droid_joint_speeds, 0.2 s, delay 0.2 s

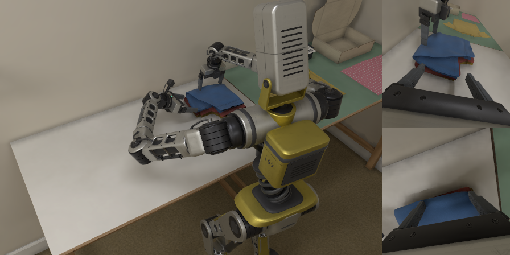R joints 82 1 -86 29 -100 79 -154, 633 -87 53, 12 1 -99, 4 -100 0, 104. L joints 46 39 -51 81 113 -57 -69, 519 85 70, 14 -88 -45, -99 -15 0, 99. Torso joints 392. Base. Camera -638 659 1100, 66 -34 -67, -43 -90 4

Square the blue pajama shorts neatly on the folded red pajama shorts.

[0.10, 0.10, 0.01, 0.22, 0.02, 0.11, 0.10, 0.05, 0.00, 0.01, 0.00, 0.02, 0.00, 0.01, 0.01, 0.10, 0.000, 0.000, 0.000, 0.00]
